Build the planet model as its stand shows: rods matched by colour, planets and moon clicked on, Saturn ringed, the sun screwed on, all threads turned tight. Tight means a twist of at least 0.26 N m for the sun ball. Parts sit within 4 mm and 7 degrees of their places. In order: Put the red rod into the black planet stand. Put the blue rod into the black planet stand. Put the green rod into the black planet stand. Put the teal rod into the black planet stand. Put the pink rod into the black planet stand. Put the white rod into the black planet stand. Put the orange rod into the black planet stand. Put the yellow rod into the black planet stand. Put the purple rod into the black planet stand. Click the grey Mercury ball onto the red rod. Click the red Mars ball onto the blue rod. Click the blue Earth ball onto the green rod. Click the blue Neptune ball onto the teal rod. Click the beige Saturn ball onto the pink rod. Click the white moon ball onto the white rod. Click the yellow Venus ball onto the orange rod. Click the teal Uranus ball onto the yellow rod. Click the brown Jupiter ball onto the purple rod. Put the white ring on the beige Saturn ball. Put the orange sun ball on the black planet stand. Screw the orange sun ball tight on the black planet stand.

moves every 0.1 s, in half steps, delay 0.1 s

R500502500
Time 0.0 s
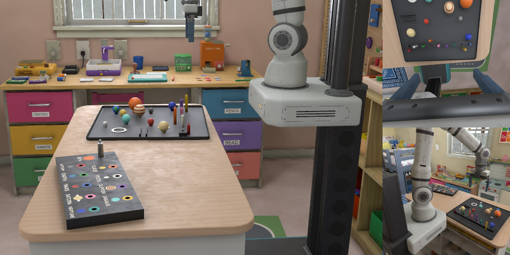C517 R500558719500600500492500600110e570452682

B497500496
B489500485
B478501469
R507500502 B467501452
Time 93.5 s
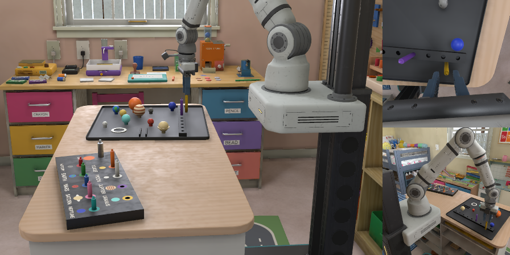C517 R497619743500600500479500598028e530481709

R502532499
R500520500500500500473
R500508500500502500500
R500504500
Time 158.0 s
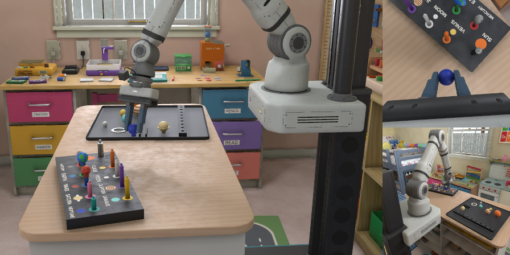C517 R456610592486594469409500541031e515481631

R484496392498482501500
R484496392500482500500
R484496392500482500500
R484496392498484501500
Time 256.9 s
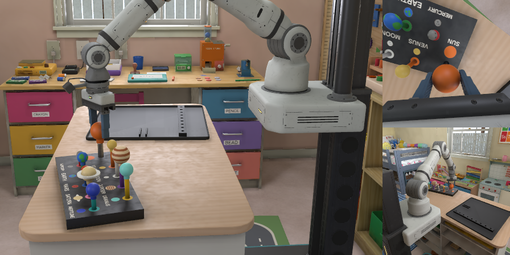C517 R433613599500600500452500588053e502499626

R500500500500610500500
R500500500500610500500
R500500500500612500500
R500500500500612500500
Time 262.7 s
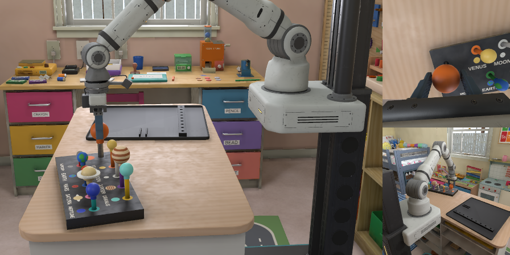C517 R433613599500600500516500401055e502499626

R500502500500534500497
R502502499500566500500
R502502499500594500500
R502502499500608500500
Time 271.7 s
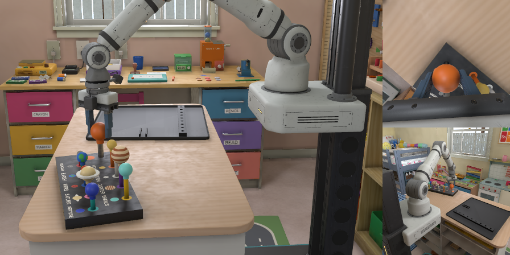C517 R433613599500600500587500450054e502499626

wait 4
R500504500
hold
hold
R500504500500502500506
R500504500500504500500
R500504500500506500500
R500504500500510500500
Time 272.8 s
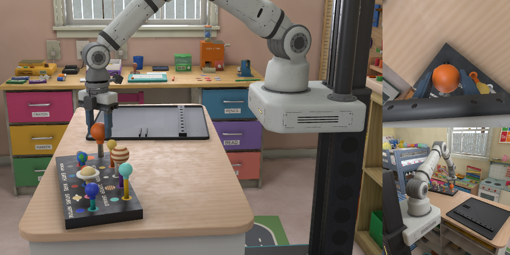C517 R433613599500600500587500450053e502499626

hold
hold
R500502500500506500513
R500502500500504500500
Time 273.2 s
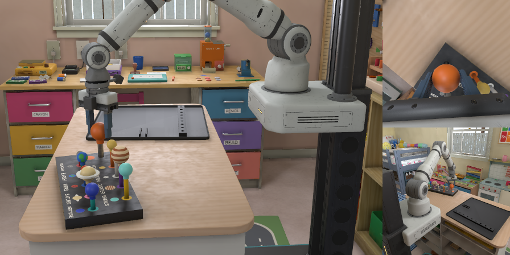C517 R433613599500600500585500448055e502499626

hold
hold
hold
R500500500
R500492500
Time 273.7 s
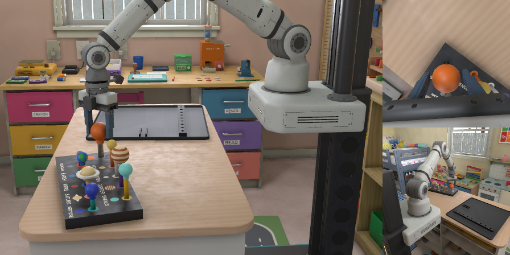C517 R433613599500600500585500447066e502499626

R500480500
R502458499
R502440501
R512430505
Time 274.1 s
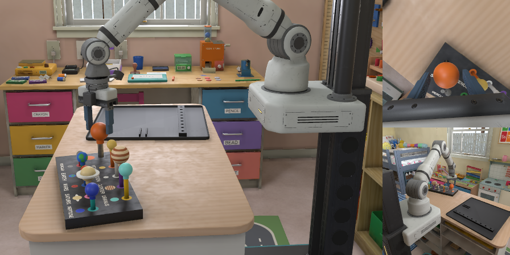C517 R433606599500600500585500447066e504494627

R521432511
R541440516
R556450523
R558466524
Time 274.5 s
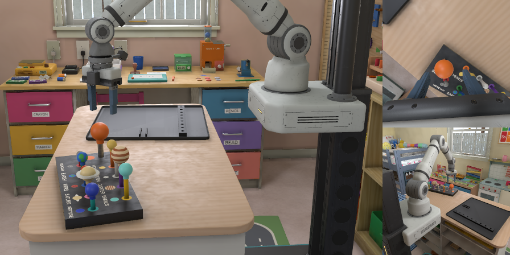C517 R439593601500600500585500447066e513483631

R549478522
R533490514
R521494509
hold
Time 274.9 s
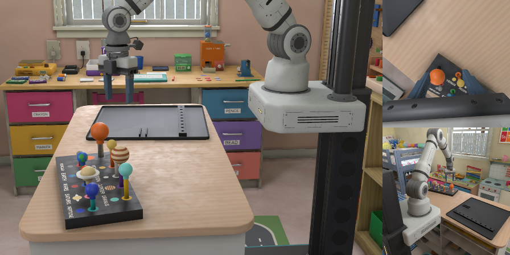C517 R449588605500600500585500447066e519476634

hold
hold
hold
hold
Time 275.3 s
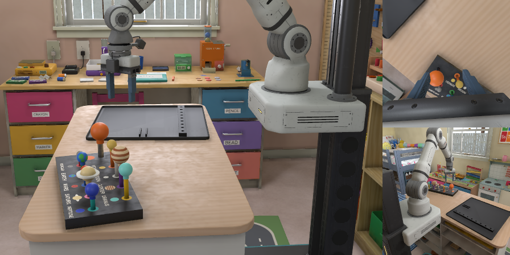C517 R449588605500600500585500447066e519476634

hold
hold
hold
hold
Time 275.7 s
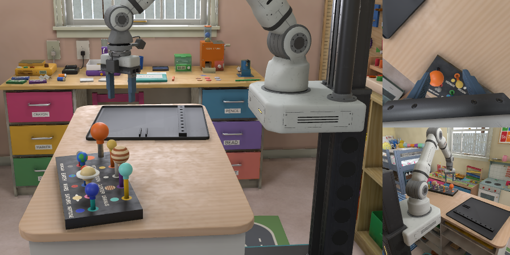C517 R449588605500600500585500447066e519476634

hold
hold
hold
hold
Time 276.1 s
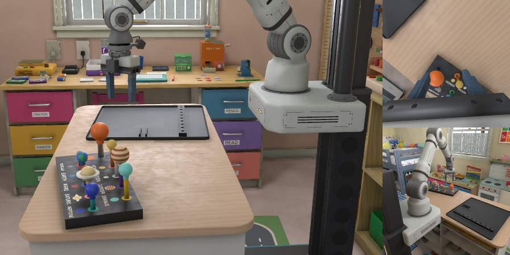C517 R449588605500600500585500447066e519476634

done
